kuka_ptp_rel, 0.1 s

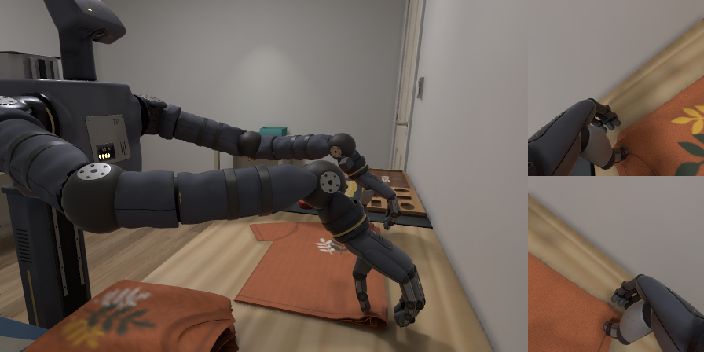R joints 75 19 -70 52 49 -61 35, 762 -161 31, 0 0 -100, 100 0 0, 34, tips 15 22 125, 21 72 126, 4 72 126, -12 72 122, -28 74 109. L joints 70 23 -58 53 45 -63 26, 762 213 31, 0 0 -100, -100 0 0, 35, tips 15 -22 125, 21 -72 125, 4 -72 126, -13 -73 122, -28 -75 109. Torso joints 592. Base. Camera 715 -663 355, -28 93 -24, 96 29 1

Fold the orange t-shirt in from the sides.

R: PTP_REL {A1 0.08, A2 -0.14, A3 0.07, A4 -0.41, A5 0.11, A6 0.10, A7 -0.28}
R: GRIP(41.2)
R: SET_thumb({thumb_x 0.0, thumb_y 2.3, thumb_z 0.0})
R: SET_index({index_x 0.0, index_y -2.1, index_z 0.0})
R: SET_middle({middle_x 0.0, middle_y -2.4, middle_z 0.0})
R: SET_ring({ring_x 0.0, ring_y -2.2, ring_z 0.0})
R: SET_little({little_x 0.0, little_y -2.4, little_z 0.0})
L: PTP_REL {A1 0.27, A2 -0.45, A3 0.03, A4 -0.98, A5 0.09, A6 0.26, A7 -0.44}
L: GRIP(42.2)
L: SET_thumb({thumb_x 0.0, thumb_y -1.5, thumb_z 0.0})
L: SET_index({index_x 0.0, index_y 1.4, index_z 0.0})
L: SET_middle({middle_x 0.0, middle_y 1.4, middle_z 0.0})
L: SET_ring({ring_x 0.0, ring_y 1.3, ring_z 0.0})
L: SET_little({little_x -0.1, little_y 1.4, little_z 0.0})
